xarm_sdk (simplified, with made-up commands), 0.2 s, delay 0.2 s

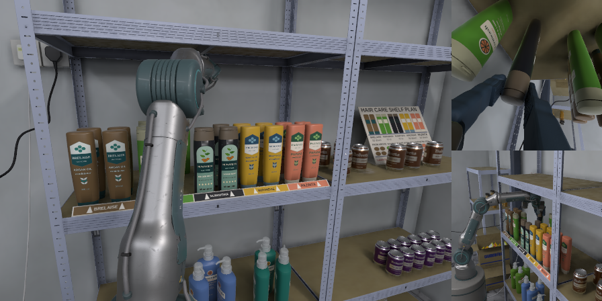R 628 -61 1226, 38 56 -73, -83 56 0, 39. Base. Camera -294 -22 1333, 93 -28 -22, -29 -96 1
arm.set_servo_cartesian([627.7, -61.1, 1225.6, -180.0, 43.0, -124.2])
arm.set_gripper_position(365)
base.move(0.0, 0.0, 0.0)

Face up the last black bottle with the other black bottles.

arm.set_servo_cartesian([619.2, -68.4, 1226.6, -179.5, 43.0, -133.6])
arm.set_gripper_position(0)
base.move(0.0, 0.1, 0.0)
